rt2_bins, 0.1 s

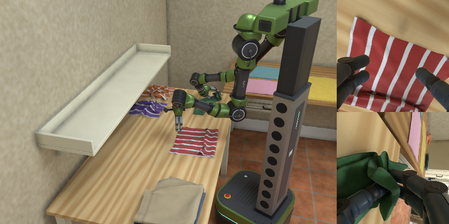R 493 -197 45, -49 -79 -38, -20 -33 92, 0, tips 0 -11 143, 12 3 147, -12 4 147. L 365 428 131, 0 1 -100, 70 -71 -1, 60, tips 0 39 145, 12 -38 147, -12 -38 147. Base. Camera -659 1669 1182, 57 -64 -51, -76 -65 -2

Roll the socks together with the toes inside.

0 129 129 128 127 127 128 255 128 128 128 128 128 128 128 128 128 128 128 128 128 128 128 133 128 128 128 128 128 128 128 128 128 128 128 128
